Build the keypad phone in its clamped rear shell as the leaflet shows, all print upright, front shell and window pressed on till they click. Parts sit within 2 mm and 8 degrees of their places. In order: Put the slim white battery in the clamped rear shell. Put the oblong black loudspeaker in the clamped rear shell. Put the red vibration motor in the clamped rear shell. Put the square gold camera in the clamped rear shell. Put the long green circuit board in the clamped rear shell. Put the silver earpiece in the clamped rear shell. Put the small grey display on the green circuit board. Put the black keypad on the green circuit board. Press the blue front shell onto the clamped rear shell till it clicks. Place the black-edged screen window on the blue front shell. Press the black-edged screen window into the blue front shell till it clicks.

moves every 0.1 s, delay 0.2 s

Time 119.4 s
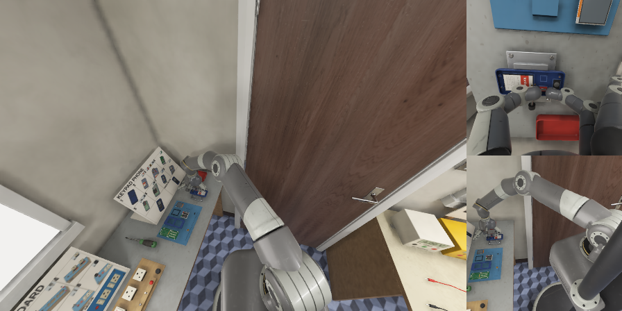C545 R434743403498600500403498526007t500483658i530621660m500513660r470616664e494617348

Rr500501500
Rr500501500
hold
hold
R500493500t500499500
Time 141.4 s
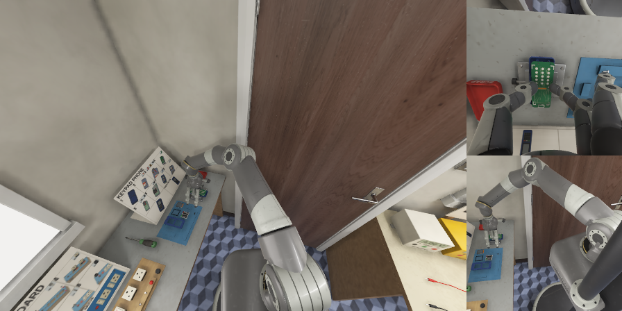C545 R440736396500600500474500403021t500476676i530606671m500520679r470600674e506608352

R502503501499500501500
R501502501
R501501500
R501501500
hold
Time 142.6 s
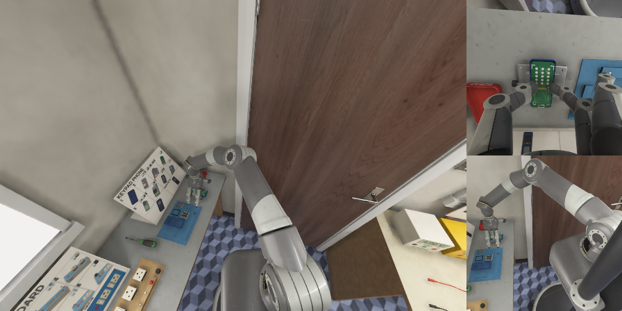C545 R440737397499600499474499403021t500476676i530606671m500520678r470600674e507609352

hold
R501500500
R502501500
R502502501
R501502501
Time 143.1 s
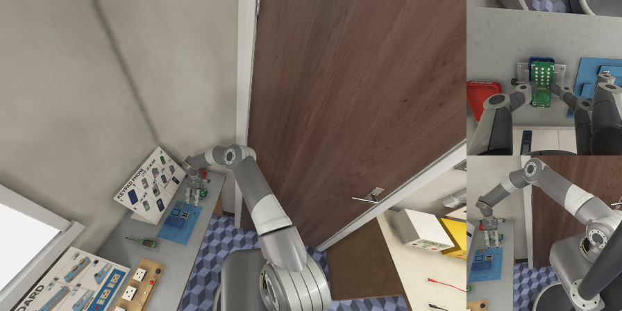C545 R440737396499600499474499403021t500476676i530606671m500520678r470600674e507609352

R501501501
hold
hold
hold
R500501500
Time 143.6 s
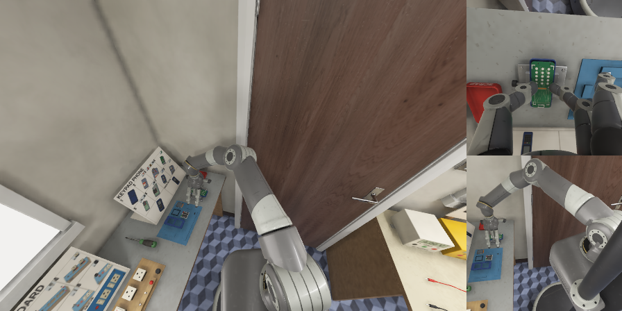C545 R440737397499600499474499403021t500476676i530606671m500520679r470600674e507610352

R500502500
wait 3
Ri500505496m500493497r500502498
Rt500502499m500498498r500512493
Rt500499500i500513490m500503499r500520487
Rt500498500m500504500r500516489
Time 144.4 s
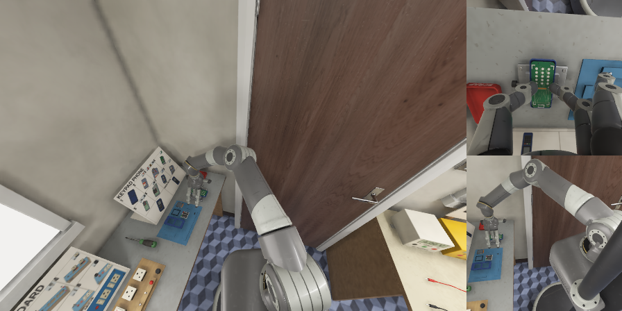C545 R440738397499600499474499403021t500476676i530606671m500520678r470601673e507610352

Rm500505500r500514489
Ri500508494m500503500
Rm500501500r500506495
Ri500506495
Ri500505496
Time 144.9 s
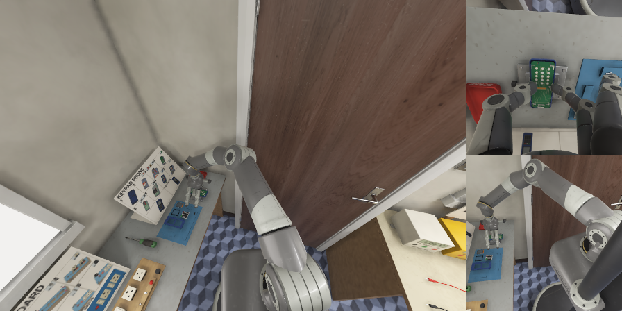C545 R440738397499600499474499403027t500474676i530616664m500524678r470623658e507610352

Ri500505496
hold
R500497500i500505496
R500492500i500504496
R500488500
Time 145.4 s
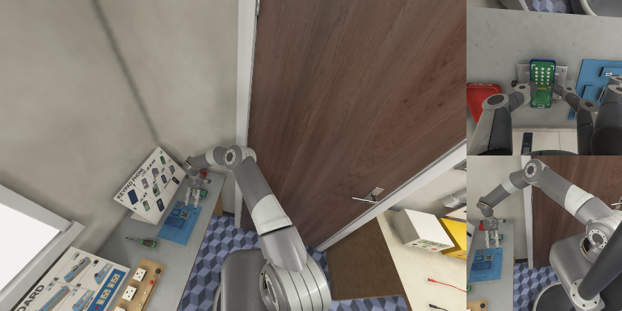C545 R440738397499600499474499403027t500474676i530621660m500524678r470624657e507610352

R500487500
R500490500
hold
hold
hold
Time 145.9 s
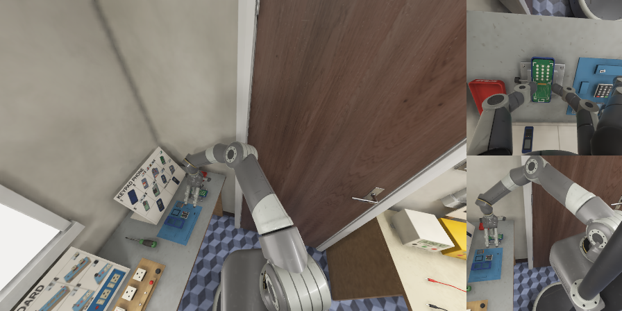C545 R440732397499600499474499403027t500474676i530624657m500524678r470624657e508606352

Rt500497502m500503502
Rt500482506m500519505
Rt500457506m500543505
Rt500441500m500556500
Rt500448495m500550495
Rt500465493
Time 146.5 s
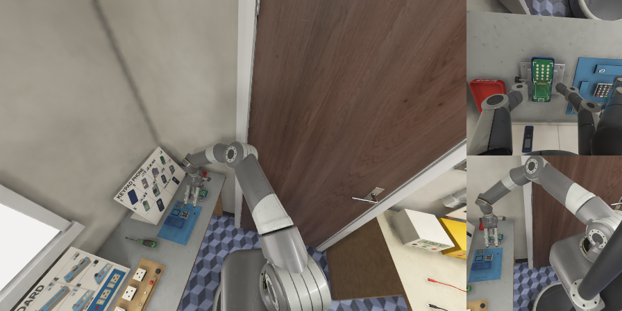C545 R440732397499600499474499403076t500451682i530624657m500550684r470624657e508606352

Rt500485495
Rt500493498
Rt500498499
R500500496t500507499m500492500
R500500491500499500500t500512499m500488500
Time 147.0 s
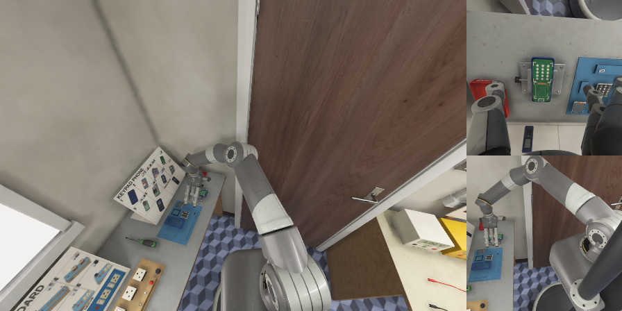C545 R440732397499600499474499403152t500408677i530624657m500590678r470624657e508606352

R499501488500498500500t500510499m500488500
R499502486500497500500t500509499m500489500
R499502485499497500500t500508500m500489500
R499502485499498500500t500508500m500489500
R499502485500498500500t500507500m500489500
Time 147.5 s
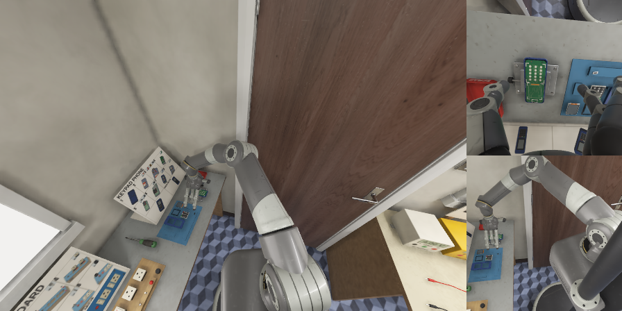C545 R440733391499600499478499403131t500421676i530624657m500575678r470624657e508603352

R499502485500497500500t500507500m500489500
R499502485499497500500t500507500m500489500
R499502485499498500500t500507500m500489500
R499502486500498500500t500508500m500489500
R499502485500497500500t500509499m500489498
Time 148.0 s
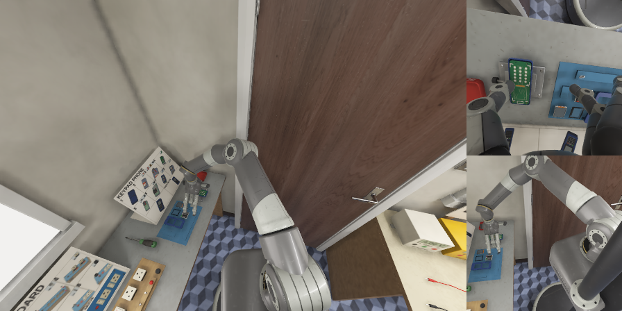C545 R439734383499600498482498402104t500431677i530624657m500558678r470624657e507600351

R499501485499498500500t500509499m500488493
R499502486499498500500t500509500m500488488
R499503486499497500500t500509500m500487484
R499504485t500509500m500489488
R499504485500498500500t500509498m500490493
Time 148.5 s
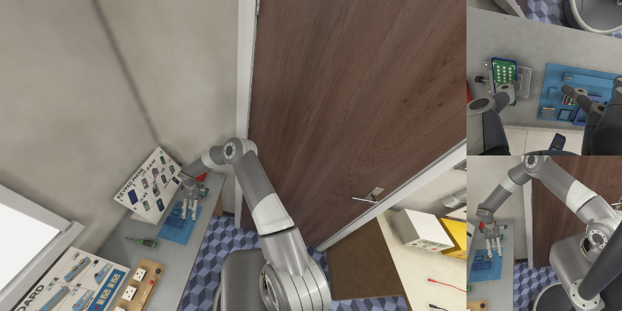C545 R438736374499600497488497401071t500443676i530624657m500537667r470624657e506598350

R499505486500497500500t500511491m500491498
R499506487500497500500t500512487m500487500e499504501
R500507487499498500500t500513484m500489500e499504501
R500508488499498500500t500512488m500495499e495503499
R499509488500497500500t500509493m500496499e495504499
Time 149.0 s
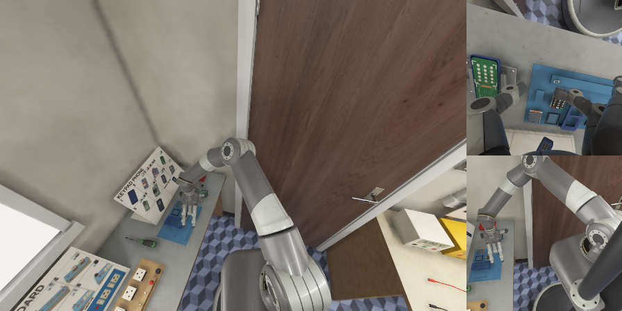C545 R438739367499600497492497400041t500458667i530624657m500523661r470624657e505599349

R499510489t500507498
R499509491t500505500
R500507493t500505501
Rt500507501
hold
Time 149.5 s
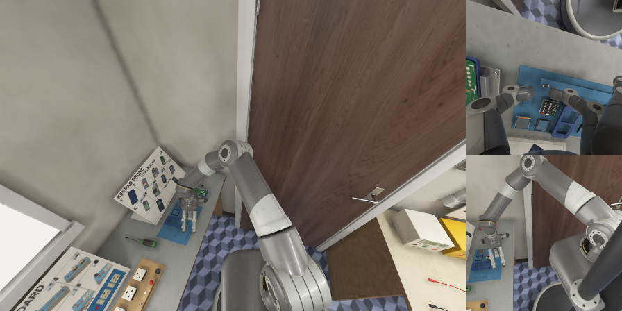C545 R437744360500600497494497400023t500471658i530624657m500517660r470624657e502601349

Rt500506500
R500500500t500505500
Rt500501499i500499501m500497499r500499501
Rt500504497i500495505m500491496r500495505
Rt500501499i500500501m500498500r500500501
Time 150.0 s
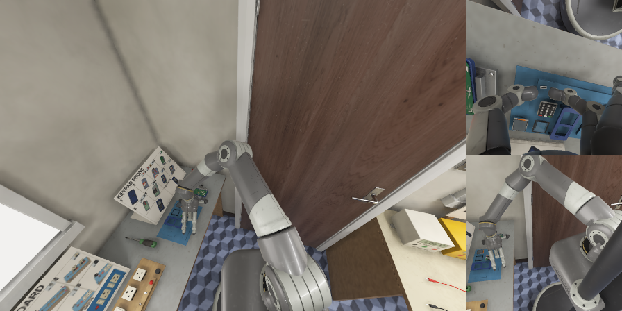C545 R437744360500600497495497400016t500478658i530624657m500517660r470624657e502601349

Rt500505498i500496504m500495498r500496503
R500502500t500501501i500502498m500505502r500503497
R500505500m500505502
R500506500i500504496r500503497
R500505500t500499501i500504496r500503497
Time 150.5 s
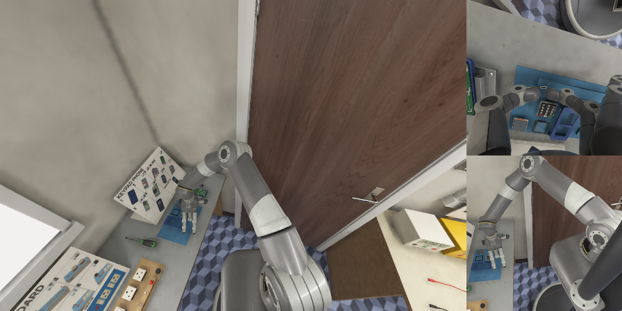C545 R437745360500600497495497400009t500481657i530621660m500513658r470619662e501602349

R500504501i500504496r500503497
Ri500505496r500503497
Ri500503497r500503497
Ri500503497
Ri500501499r500504497
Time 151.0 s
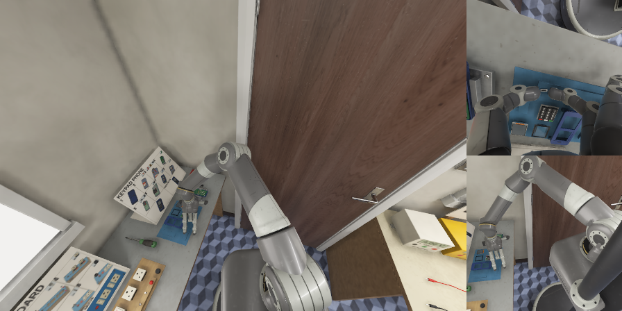C545 R437747360500600497495497400013t500481658i530623658m500517660r470618663e501603349

Rt500505500m500495500r500508493
hold
Rt500505500m500495500
Rt500504500m500495500
Rt500499499m500499499
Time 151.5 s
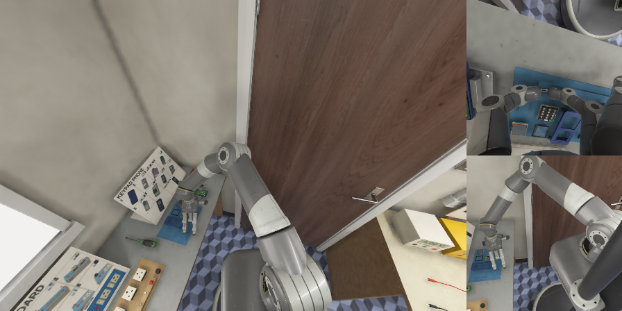C545 R437747360500600497495497400006t500484658i530625657m500514660r470621661e501603349

Rt500499499i500497503m500498499r500502498
Ri500496504r500501499
Rt500501499m500498499
Rr500501499
hold
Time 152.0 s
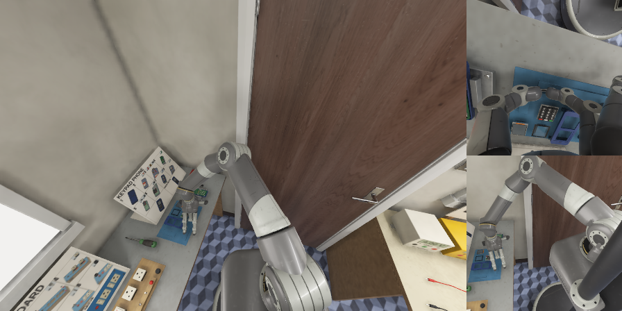C545 R437747360500600497495497400006t500483658i530622660m500512660r470619662e501603349

hold
R501498500
R501497500
R500495500
R500494499
R500493499
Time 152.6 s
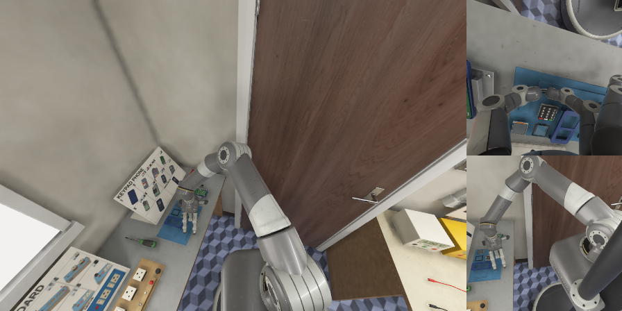C545 R437745360499600497495497400006t500483658i530621660m500513660r470618663e501602349

R500493500
hold
hold
hold
hold
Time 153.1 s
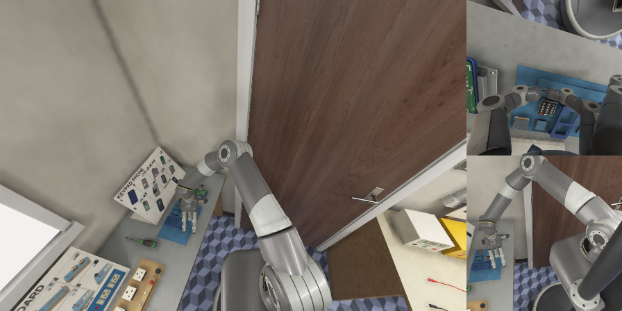C545 R437743360500600497494497400006t500483658i530621660m500513660r470618663e502600349

R498494508500501500500
R495490518500503500500
R491489530500505500500
R488491540500506499500
R486495547500507499500
R486499548501508500500
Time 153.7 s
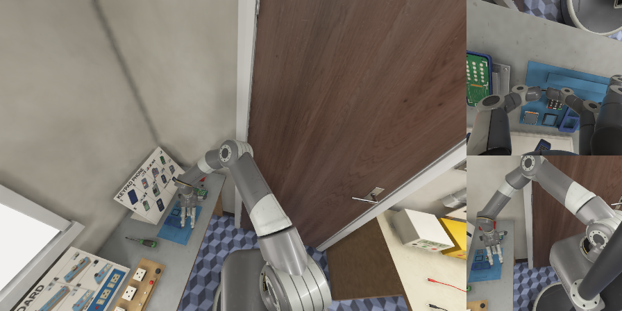C545 R434739371500600497489497401006t500483658i530621660m500513660r470618663e502603350

R486502547501508500500
R487503545501507500500
R489505535
R493506524502502501500
R497504512
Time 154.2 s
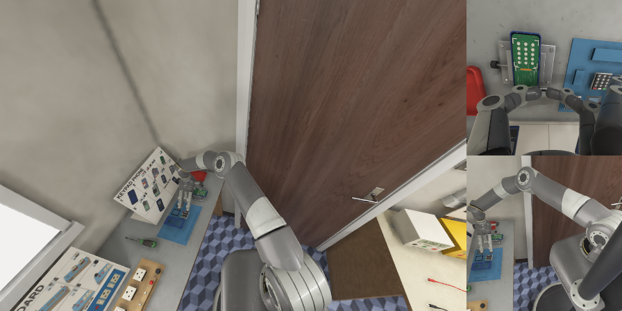C545 R427740398500600496475496403006t500483658i530621660m500513660r470618663e494620348

R499501504501500500500
hold
hold
R500499501
hold
